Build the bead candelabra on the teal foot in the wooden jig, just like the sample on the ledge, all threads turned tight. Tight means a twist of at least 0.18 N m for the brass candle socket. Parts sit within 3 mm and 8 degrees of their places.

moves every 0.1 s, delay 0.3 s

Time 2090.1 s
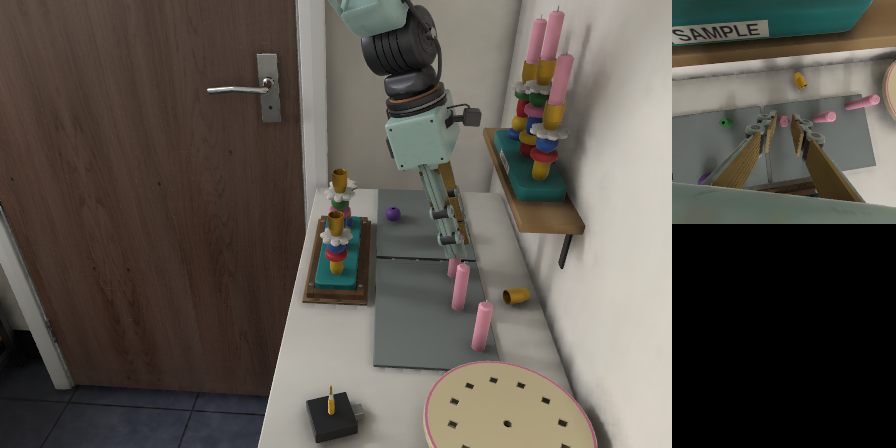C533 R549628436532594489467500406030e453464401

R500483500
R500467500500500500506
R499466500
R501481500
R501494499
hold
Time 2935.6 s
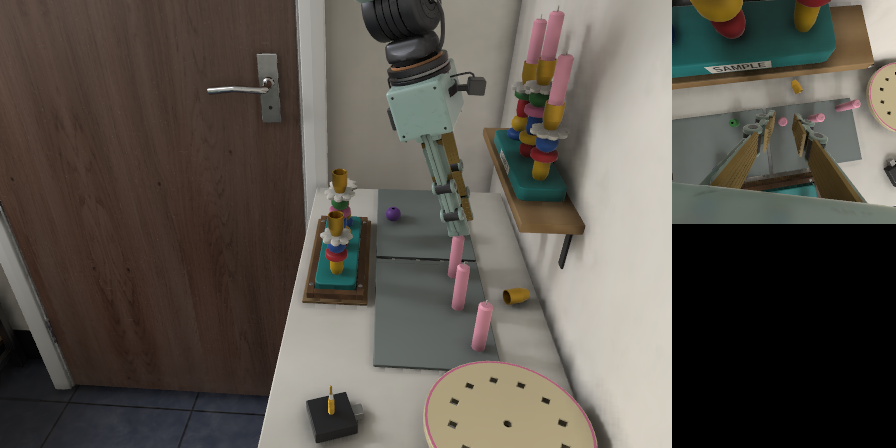C533 R549616436532594489467500406036e449456399

hold
R500515500
R500530500
R501533500
R500522500
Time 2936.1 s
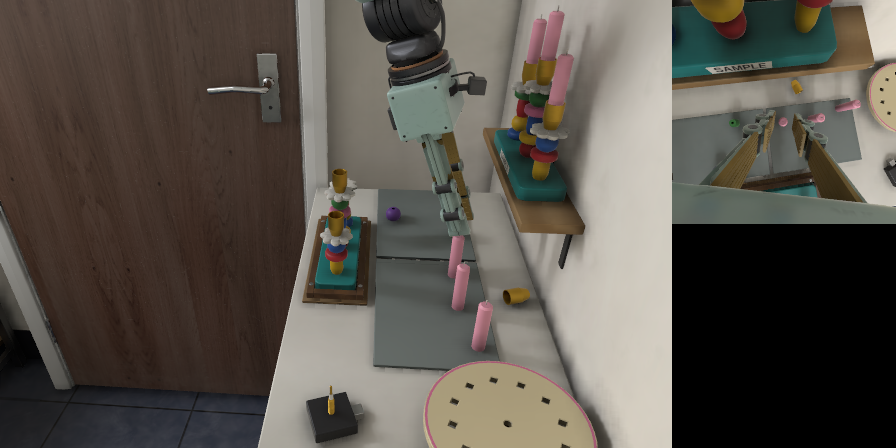C533 R550616436532594489467500406036e450458399

R499509500
hold
R500500500
R500500500500500500478
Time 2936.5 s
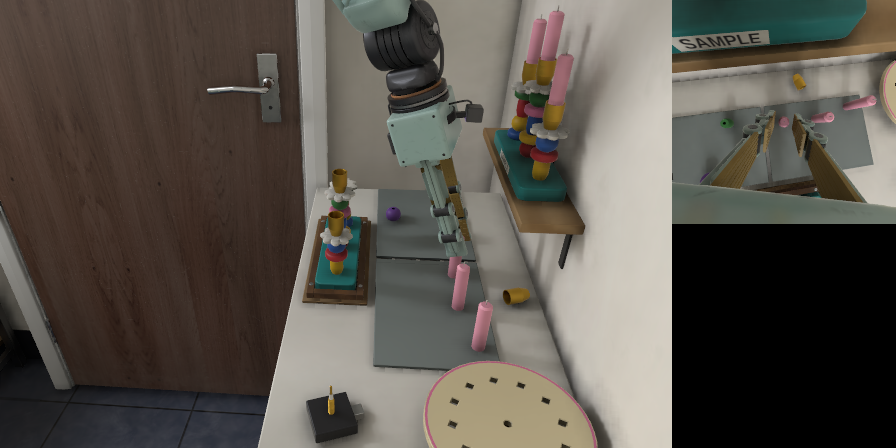C533 R550627436532594488467500406036e453464401

R500501500
hold
hold
hold
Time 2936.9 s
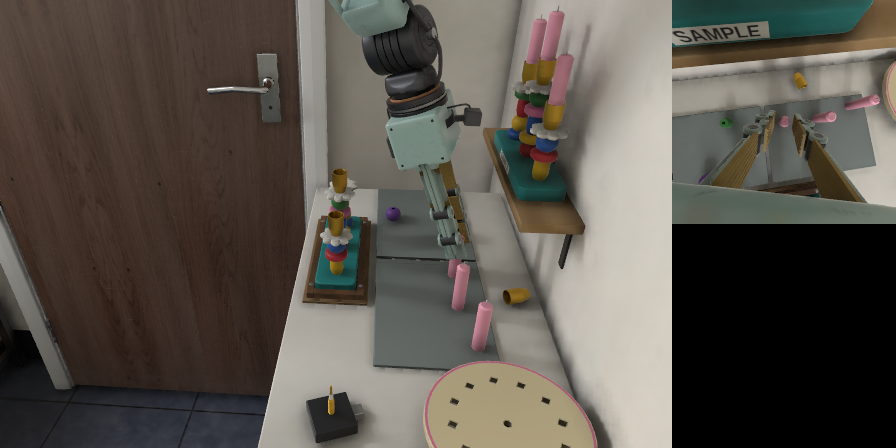C533 R549628436532594488467500406036e453464401

hold
hold
R500500500500500500493
R500500500500500500504
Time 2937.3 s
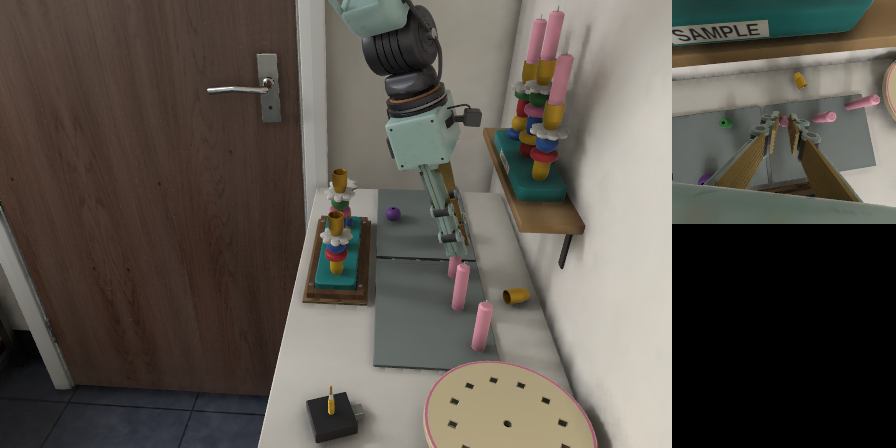C533 R549628436532594488467500406018e453464401

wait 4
R500491500
R500484500
R499490500
R500504500
R501512500
R500510500
